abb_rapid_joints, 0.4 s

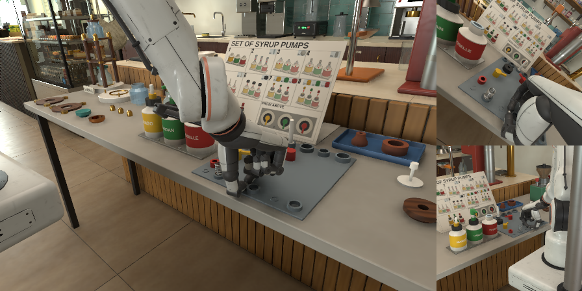R joints 51 24 127 82 33 -140, 467 -308 -3, 6 0 -100, 100 -5 6, 0, tips 24 51 154, 26 80 156, 9 63 92, -14 59 82, -31 58 74. Torso joints 478. Base. Camera 19 -576 338, 73 55 -41, 59 -81 -4
MoveAbsJ [51.2,23.9,127.0,82.0,33.5,-140.1], vmax, fine, tool0;
g_MoveTo 0.0;
Set_thumb [24.2,50.9,153.5];
Set_index [25.9,80.3,156.0];
Set_middle [9.4,62.7,92.2];
Set_ring [-14.2,59.2,82.2];
Set_little [-30.7,58.3,74.4];
Set_torso [477.7];
Set_base [0.0,0.0,0.0];

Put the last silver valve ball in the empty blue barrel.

MoveAbsJ [51.2,23.4,127.1,81.2,33.5,-139.1], vmax, fine, tool0;
Set_thumb [24.8,52.9,152.6];
Set_index [26.4,78.4,154.9];
Set_middle [9.4,62.7,92.3];
Set_ring [-14.1,58.7,82.4];
Set_little [-29.9,57.8,74.6];
Set_base [0.1,0.0,0.0];
